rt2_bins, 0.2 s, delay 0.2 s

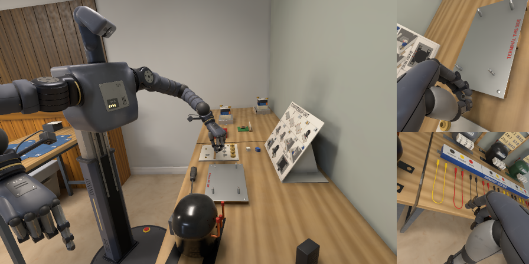R 431 -480 230, 0 0 -100, 100 0 0, 72, tips 15 -12 123, 15 105 124, 6 43 74, -10 40 66, -22 39 60. L 438 292 92, 0 0 -100, -92 39 0, 2, tips 15 -38 124, 24 -56 126, 7 -55 125, -10 -41 62, -21 -40 56. Base. Camera 873 -628 538, -48 82 -32, 88 48 -8

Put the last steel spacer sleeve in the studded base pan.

0 128 128 128 128 128 128 66 128 128 128 128 128 128 128 128 128 128 128 128 128 128 128 132 111 127 128 128 128 255 128 128 128 128 128 128 128 127 128 128 128 128 128 128 128 128 128 128
